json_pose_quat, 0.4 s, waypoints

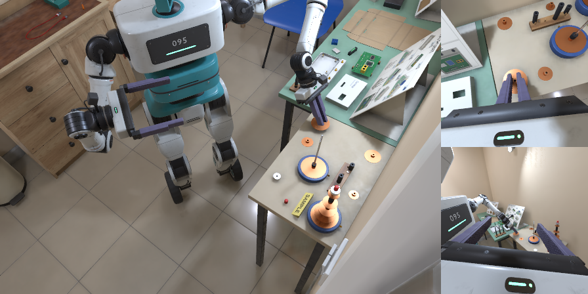R 368 -90 396, 3 100 -7, 97 -5 -24, 128. L 372 449 38, 47 21 -86, 40 -92 -1, 13. Base. Camera 1034 -142 1074, -56 14 -82, 36 93 -8
{"right": {"position": [0.368, -0.090, 0.396], "rotation": [0.531, -0.583, -0.442, -0.428], "gripper": 0.128}, "left": {"position": [0.372, 0.449, 0.038], "rotation": [0.057, -0.943, -0.195, -0.263], "gripper": 0.013}, "base": [0.000, 0.000, 0.000]}

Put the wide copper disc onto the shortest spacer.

{"right": {"position": [0.368, -0.091, 0.396], "rotation": [0.531, -0.583, -0.441, -0.429]}, "left": {"position": [0.436, 0.394, 0.164], "rotation": [0.040, -0.953, -0.146, -0.262], "gripper": 0.000}}
